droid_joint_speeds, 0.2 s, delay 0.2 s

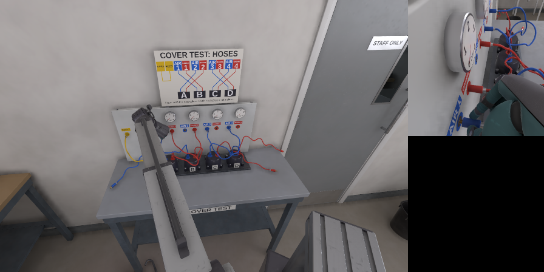R joints 41 95 259 -31 -78 133, 615 -618 1079, 50 -40 -77, -85 -41 -34, 0, tips 11 39 121, 17 61 122, 7 33 72, -8 29 66, -17 30 66. Torso joints 699. Base. Head -64 35. Camera -10 91 1696, 35 -74 -58, -90 -43 0

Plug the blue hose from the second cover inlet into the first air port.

[0.00, 0.00, -0.004, 0.00, 0.00, 0.00, 0.86, -0.009, 0.016, 0.004, 0.002, -0.003, -0.002, -0.004, 0.001, 0.006, 0.000, 0.000, 0.000, -0.005, 0.003, 0.009, 0.000, 0.000, 0.000, 0.00, 0.00, 0.00]
